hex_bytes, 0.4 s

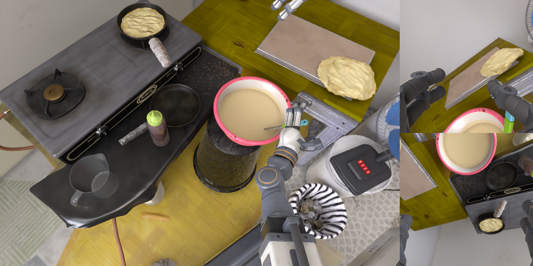R 218 294 435, -15 93 33, -84 6 -54, 126, tips 0 -75 146, 12 74 147, -12 74 147. L 319 586 337, 57 6 82, 60 66 -46, 50, tips 0 34 145, 12 -33 146, -12 -33 146. Camera 878, 2 90 43, 100 -2 0

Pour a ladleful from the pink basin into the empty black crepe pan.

8007FF8008008008000008008008008008008008008008007F284D7FE8137DF8279A1800800800800800800800800800
